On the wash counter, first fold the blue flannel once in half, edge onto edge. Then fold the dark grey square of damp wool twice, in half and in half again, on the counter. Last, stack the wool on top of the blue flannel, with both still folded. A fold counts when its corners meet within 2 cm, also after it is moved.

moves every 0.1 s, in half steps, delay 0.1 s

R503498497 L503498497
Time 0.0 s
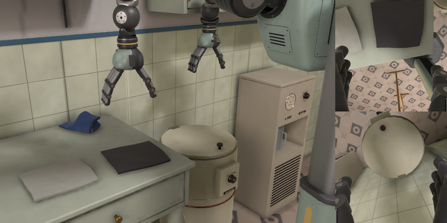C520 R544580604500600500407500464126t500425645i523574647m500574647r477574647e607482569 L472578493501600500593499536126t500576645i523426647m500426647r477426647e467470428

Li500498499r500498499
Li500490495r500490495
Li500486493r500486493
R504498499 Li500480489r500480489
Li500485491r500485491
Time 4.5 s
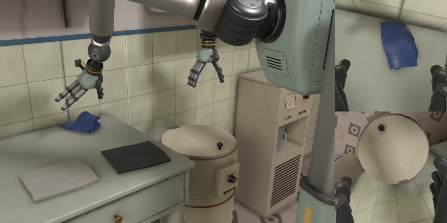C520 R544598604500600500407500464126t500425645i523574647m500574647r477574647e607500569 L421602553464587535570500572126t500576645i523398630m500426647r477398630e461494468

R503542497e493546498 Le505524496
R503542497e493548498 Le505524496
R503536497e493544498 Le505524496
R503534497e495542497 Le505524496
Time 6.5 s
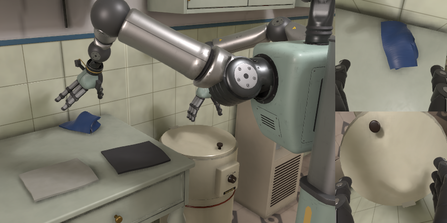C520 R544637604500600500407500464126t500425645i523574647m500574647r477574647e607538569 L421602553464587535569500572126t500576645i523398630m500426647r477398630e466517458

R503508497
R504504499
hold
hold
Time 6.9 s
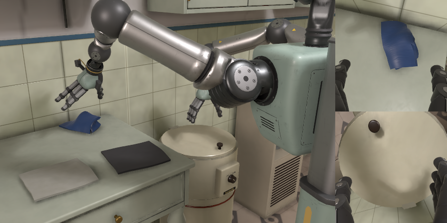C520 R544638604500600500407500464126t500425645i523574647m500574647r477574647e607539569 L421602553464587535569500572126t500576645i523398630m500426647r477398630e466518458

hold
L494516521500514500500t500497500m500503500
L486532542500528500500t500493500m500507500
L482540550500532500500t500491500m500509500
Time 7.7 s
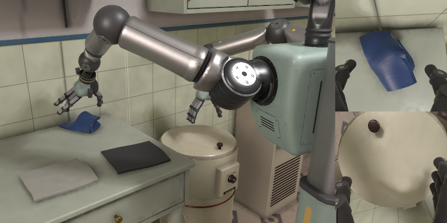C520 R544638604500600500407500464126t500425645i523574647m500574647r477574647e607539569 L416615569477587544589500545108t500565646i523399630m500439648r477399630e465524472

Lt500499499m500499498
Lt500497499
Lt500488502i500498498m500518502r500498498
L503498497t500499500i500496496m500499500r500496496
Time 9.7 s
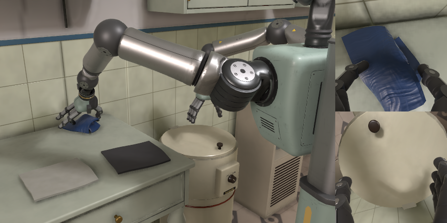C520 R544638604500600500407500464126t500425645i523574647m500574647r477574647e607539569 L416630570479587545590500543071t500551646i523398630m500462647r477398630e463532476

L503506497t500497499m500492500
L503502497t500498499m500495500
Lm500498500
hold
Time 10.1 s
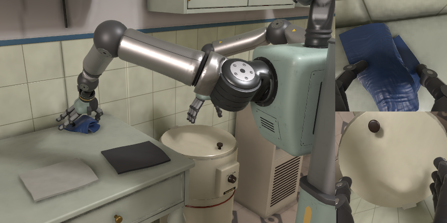C520 R544638604500600500407500464126t500425645i523574647m500574647r477574647e607539569 L416631570479587545590500543079t500550645i523398630m500453647r477398630e463533476

hold
hold
hold
hold
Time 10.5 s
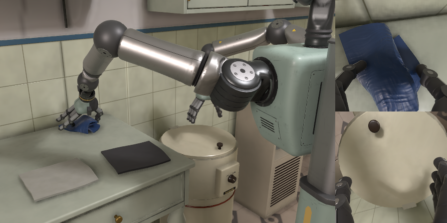C520 R544638604500600499407500464126t500425645i523574647m500574647r477574647e607539569 L416631570479587545590500543080t500550645i523398630m500452647r477398630e463533476

hold
hold
hold
L502502499
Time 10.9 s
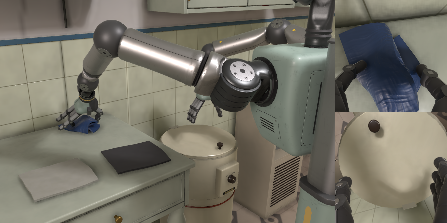C520 R544638604500600499407500464126t500425645i523574647m500574647r477574647e607539569 L416631570479587545590500543080t500550645i523398630m500452647r477398630e463533476

L502506499
L503508500
L503508500501500502500
L502508499
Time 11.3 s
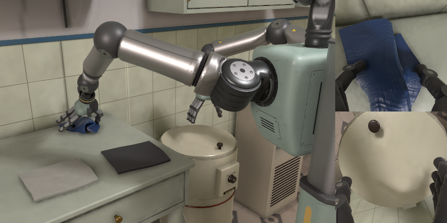C520 R544638604500600500407500464126t500425645i523574647m500574647r477574647e607539569 L416633570479587545590500543080t500550645i523398630m500452647r477398630e463534477

L503510497
L503496497
hold
hold
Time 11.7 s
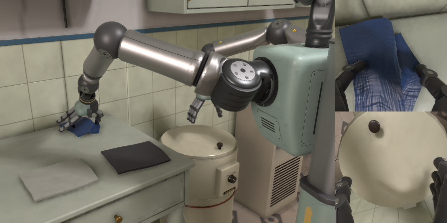C520 R544638604500600499407500464126t500425645i523574647m500574647r477574647e607540569 L416633570479587545590500543080t500550645i523398630m500452647r477398630e463534477

L502498499
hold
hold
hold
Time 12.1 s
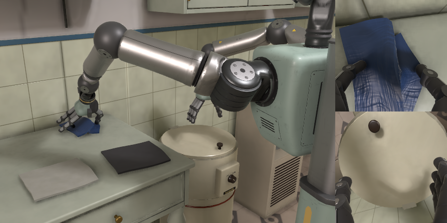C520 R544638603500600500407500464126t500425645i523574647m500574647r477574647e607539569 L416633570479587545590500543080t500550645i523398630m500452647r477398630e463534477

Lt500500501
hold
L503500497
hold
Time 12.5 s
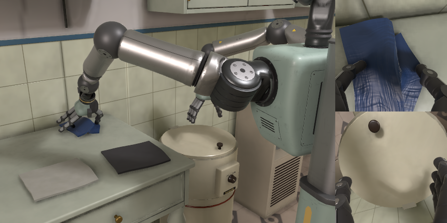C520 R544638604500600500407500464126t500425645i523574647m500574647r477574647e607539569 L416633570479587545590500543080t500550645i523398630m500452647r477398630e463534477

hold
L502502499
hold
hold
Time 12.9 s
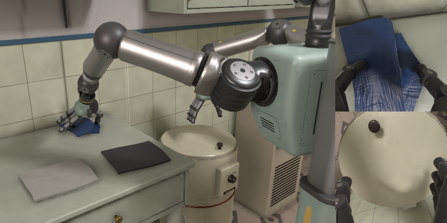C520 R544638603500600500407500464126t500425645i523574647m500574647r477574647e607539569 L416633570479586546590499543080t500550645i523398630m500452647r477398630e463534477

Lt500501499
hold
hold
Lt500503500m500497500
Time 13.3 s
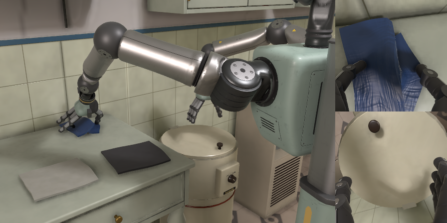C520 R544638604500600500407500464126t500425645i523574647m500574647r477574647e607540569 L416634570479586546590500543080t500550645i523398630m500452647r477398630e463534477

Lt500507500m500492500
L503502497t500512500m500487500
Lt500517499m500483499
Lt500520498m500482498
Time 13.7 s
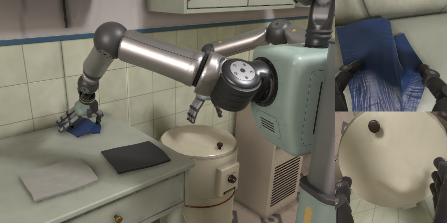C520 R544638603500600500407500464126t500425645i523574647m500574647r477574647e607539569 L416634570479586546590500543100t500558645i523398630m500441647r477398630e463534477

Lt500519497m500481497
Lt500515498m500482497
Lt500511498m500485496
L504502499t500504500m500499501
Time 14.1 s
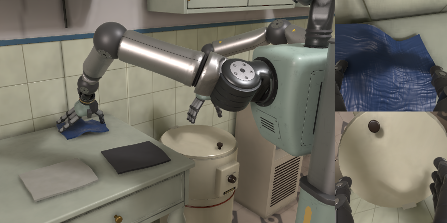C520 R544638604500600499407500464126t500425645i523574647m500574647r477574647e607539569 L416634570479587545590499543126t500577643i523398630m500418643r477398630e463534477

Lt500499502m500507503
Lt500496503m500509504
L502502499t500494503
Lt500494503m500505502
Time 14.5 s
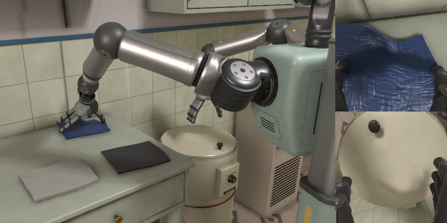C520 R544638603500600500407500464126t500425645i523574647m500574647r477574647e607539569 L416634570479586546590499543126t500577644i523398630m500423645r477398630e463534477

Lt500493503m500505502
hold
Lt500493503m500505502
hold
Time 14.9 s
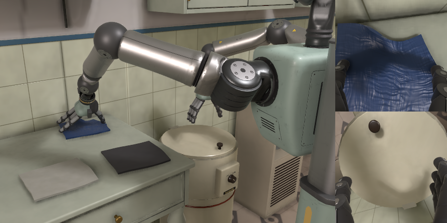C520 R544638603500600500407500464126t500425645i523574647m500574647r477574647e607540569 L416634570479586546590499543126t500575645i523398630m500425646r477398630e463534477

hold
L500492497
L500482497m500504501
L502484499m500502501
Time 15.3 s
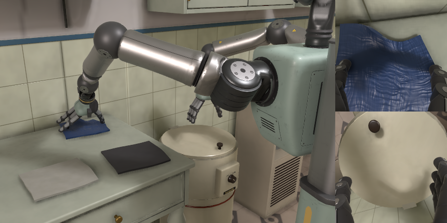C520 R544638604500600499407500464126t500425645i523574647m500574647r477574647e607540569 L416632570479587545590499543125t500571647i523398630m500428647r477398630e463533477

L504490499t500501499m500498499
Lt500505498
hold
L503496497t500502499m500501500
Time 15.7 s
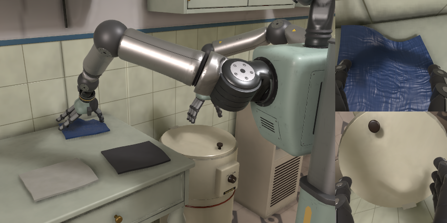C520 R544638603500600499407500464126t500425645i523574647m500574647r477574647e607539569 L416631570479587545590500543126t500574646i523398630m500427647r477398630e463533476

L504494489496500498500t500497499m500504500
L506492482495500497500t500493503i500501500m500512504r500501500
L505494485496500498500t500501499i500499499m500500499r500499499
L503502492t500499500m500499500
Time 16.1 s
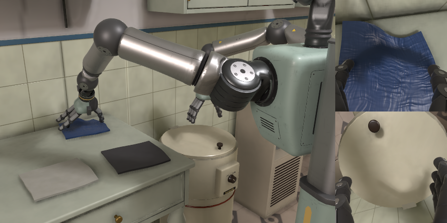C520 R544638604500600500407500464126t500425645i523574647m500574647r477574647e607539569 L416631567480588543590500543119t500570647i523401632m500434649r477401632e463531476

L502504499t500490502i500499499m500516502r500499499
L503504500t500501499i500497497m500499499r500497497
L503500500t500500499m500501500
Lt500504498m500491497
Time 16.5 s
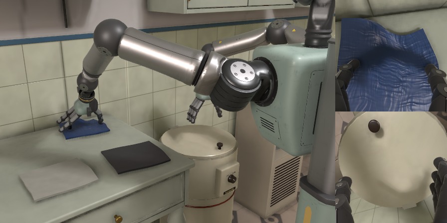C520 R544638604500600499407500464126t500425645i523574647m500574647r477574647e607539569 L416632567480588542590500543112t500567647i523401632m500438649r477401632e463532476

hold
hold
hold
L503502497
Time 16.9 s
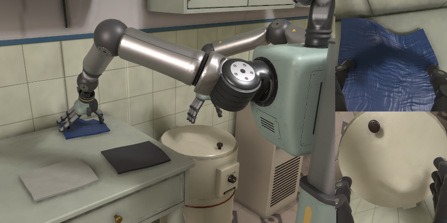C520 R544638604500600500407500464126t500425645i523574647m500574647r477574647e607539569 L416632567480588543590500543121t500570645i523401632m500431647r477401632e463532476

L503506497
L503510497
L503510500
L502496499
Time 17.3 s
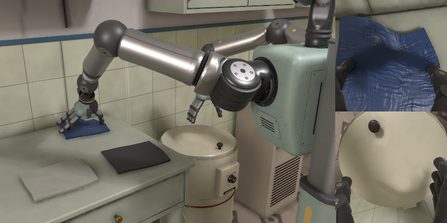C520 R544638603500600500407500464126t500425645i523574647m500574647r477574647e607539569 L416634567480588543590499543121t500570645i523401632m500431646r477401632e463533476

L503496497
hold
hold
hold
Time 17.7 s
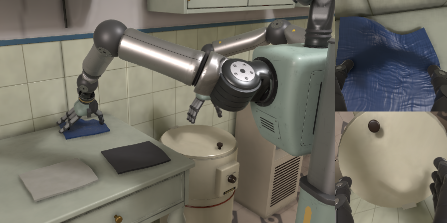C520 R544638604500600499407500464126t500425645i523574647m500574647r477574647e607539569 L416633567480588543590499543122t500571645i523401632m500431646r477401632e463532476

hold
L503498497500500500500
L510500484
L520500465
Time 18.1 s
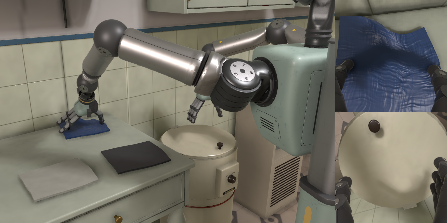C520 R544638604500600499407500464126t500425645i523574647m500574647r477574647e607539569 L417633567480588543590499543122t500571645i523401632m500431646r477401632e463533476

L523500451
L524500448
L518502466
hold
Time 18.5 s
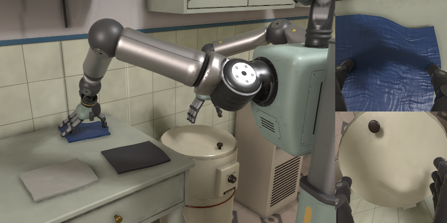C520 R544638603500600500407500464126t500425645i523574647m500574647r477574647e607539569 L421633558480588543590499543122t500571645i523401632m500431646r477401632e461531465

hold
hold
hold
L502502496m500501501
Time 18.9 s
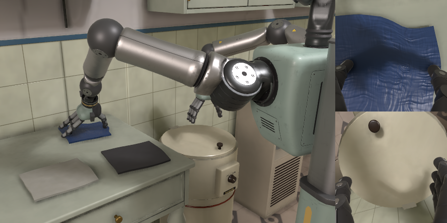C520 R544638604500600499407500464126t500425645i523574647m500574647r477574647e607540569 L422633558480588543590499543122t500571645i523401632m500431646r477401632e461531465

hold
hold
Lt500499500
L502502496499500498500
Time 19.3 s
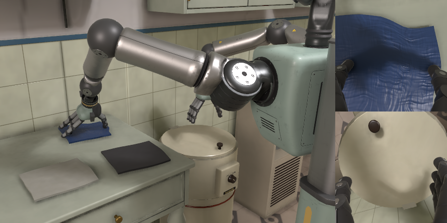C520 R544638604500600500407500464126t500425645i523574647m500574647r477574647e607540569 L422633557480588543590499543122t500571645i523401632m500431647r477401632e461531465

hold
hold
hold
hold
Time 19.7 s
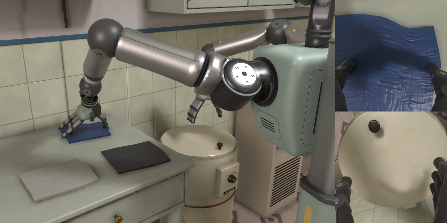C520 R544638604500600500407500464126t500425645i523574647m500574647r477574647e607540569 L422633557481588543590499543122t500571645i523401632m500431647r477401632e461531465

L502504496
Lm500501500
hold
hold
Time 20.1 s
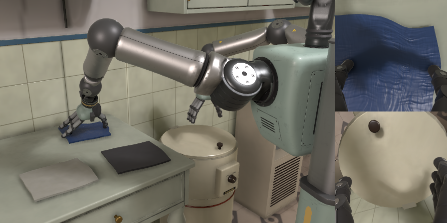C520 R544638603500600500407500464126t500425645i523574647m500574647r477574647e607540569 L422633557481588543590499543122t500571645i523401632m500431647r477401632e461531465

Lt500496500m500503500
Lt500493500m500506500
Lt500490500m500509500
Lt500488501m500512501
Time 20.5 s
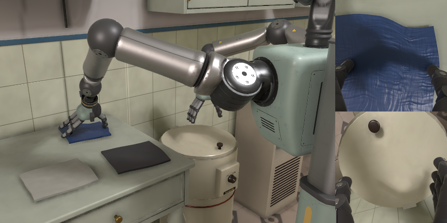C520 R544638603500600500407500464126t500425645i523574647m500574647r477574647e607540569 L421634557481588543590499543118t500568644i523401632m500432646r477401632e461531465

L502504499t500489501m500514501
L502504499m500514501
Lt500492501m500514501
L500504497498500501500t500492501m500514501
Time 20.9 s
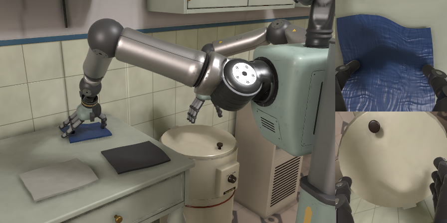C520 R544638603500600500407500464126t500425645i523574647m500574647r477574647e607540569 L422633557481588543590499543098t500560645i523401632m500444646r477401632e461531465

Lt500492500m500514501
Lt500491500m500513500
L502504496t500490500m500513500
Lt500490500m500512500
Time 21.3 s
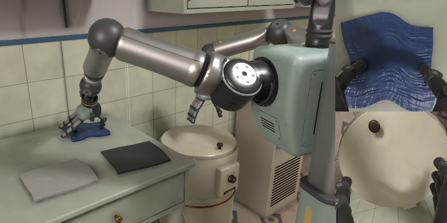C520 R544638604500600500407500464126t500425645i523574647m500574647r477574647e607540569 L421633557481588543590499543083t500555645i523401632m500454646r477401632e462531465

Lt500490500m500513500
Lt500490500m500512500
Lt500490500m500512500
Lt500490500m500512500
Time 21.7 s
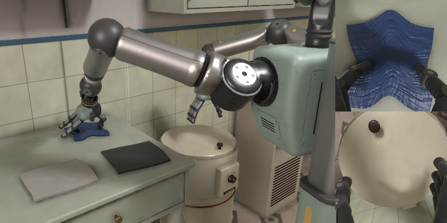C520 R544638603500600500407500464126t500425645i523574647m500574647r477574647e607540569 L421633557480588543590499543069t500548645i523401632m500462646r477401632e462531465

Lt500490500m500512500
Lt500489500m500512500
L503504497t500488500m500512500
Lt500488500m500512500
